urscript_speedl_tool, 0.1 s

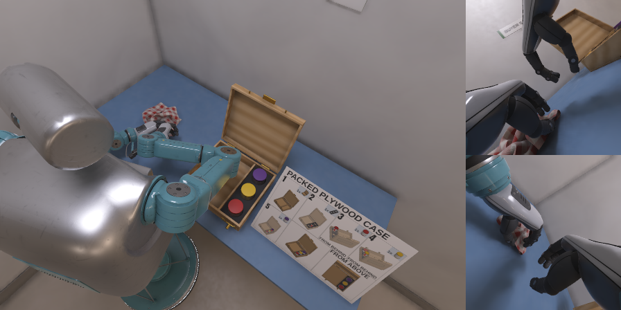R -213 848 621, 31 92 23, 1 -25 97, 32, tips 15 23 124, 21 70 126, 5 71 125. L -268 893 685, 55 75 36, -60 66 -45, 19, tips 15 -29 124, 21 -62 125, 4 -63 125. Base. Camera 922, 5 84 54, 100 -6 0

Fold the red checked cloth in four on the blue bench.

speedl(in_tool([0.000, 0.000, 0.000, 0.00, 0.00, 0.00]), a=5) # right
rq_move(170) # right
set_thumb([0.000, 0.000, 0.000]) # right
set_index([0.000, 0.000, 0.000]) # right
set_middle([0.000, 0.000, 0.000]) # right
speedl(in_tool([0.000, 0.000, 0.000, 0.00, 0.00, 0.00]), a=5) # left
rq_move(223) # left
set_thumb([0.000, 0.000, 0.000]) # left
set_index([0.000, 0.017, 0.000]) # left
set_middle([0.000, 0.013, 0.000]) # left
set_base([0.000, 0.000, 0.00])
